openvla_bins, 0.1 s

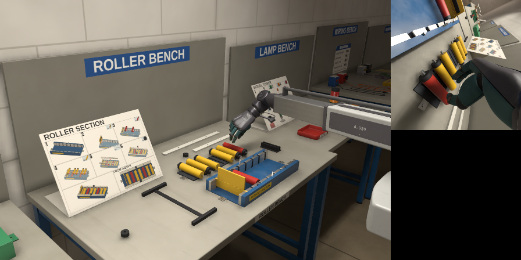R 194 38 1658, -35 72 60, -68 25 -69, 36, tips 15 22 122, 24 73 123, 6 73 123, -8 32 78, -18 32 70. Base. Camera 704, 1 -94 -35

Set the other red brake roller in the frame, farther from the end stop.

128 129 130 128 128 128 99 128 128 128 128 128 128 128 128 128 128 128 128 128 128 128 128 128 128
